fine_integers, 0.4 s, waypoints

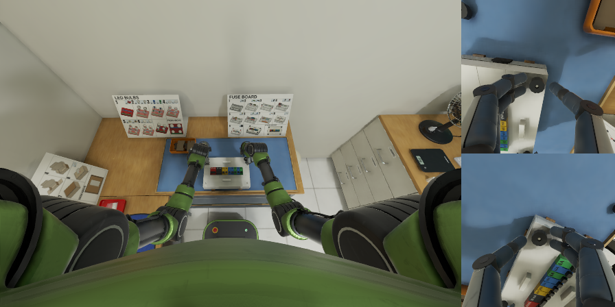R 539 -94 94, 0 1 -100, -86 -51 -1, 36, tips 0 -27 145, 12 27 147, -12 26 147. L 537 150 95, 0 0 -100, 100 5 0, 36, tips 0 27 145, 12 -26 147, -12 -27 147. Base. Head 0 63. Camera 97 0 1027, 45 0 -89, 0 -100 0
53925,-9419,9424,-27224,15540,8,3602,0,-2687,14507,1151,2693,14683,-1152,2558,14654,53673,15006,9480,21652,22707,-37,3590,0,2661,14539,1151,-2595,14672,-1152,-2684,14682,0,0,0,6,10984

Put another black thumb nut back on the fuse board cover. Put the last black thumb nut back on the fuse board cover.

53835,-11015,12471,-29997,9145,25,3595,0,-2680,14512,1152,2626,14718,-1151,2561,14691,53285,17155,12534,15595,27212,-45,3591,0,2661,14491,1152,-2549,14694,-1152,-2654,14693,-3,7,4,17,10975
